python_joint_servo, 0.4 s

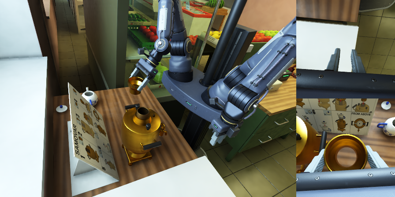R joints -16 22 10 133 -96 36 -70, 425 -115 288, 59 -3 -81, -6 -100 0, 83. L joints 9 10 -11 129 -29 38 81, 307 315 244, -1 0 -100, -98 21 1, 24. Torso joints 573. Base. Camera 834 453 752, -53 -59 -61, -80 58 14
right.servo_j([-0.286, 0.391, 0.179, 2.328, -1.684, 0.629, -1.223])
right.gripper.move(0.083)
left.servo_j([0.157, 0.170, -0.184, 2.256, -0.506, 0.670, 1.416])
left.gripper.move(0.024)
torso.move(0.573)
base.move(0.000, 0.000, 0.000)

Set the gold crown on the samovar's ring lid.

right.servo_j([-0.347, 0.150, 0.305, 2.229, -1.117, 0.731, -1.780])
right.gripper.move(0.073)
left.servo_j([0.156, 0.171, -0.184, 2.255, -0.506, 0.670, 1.416])
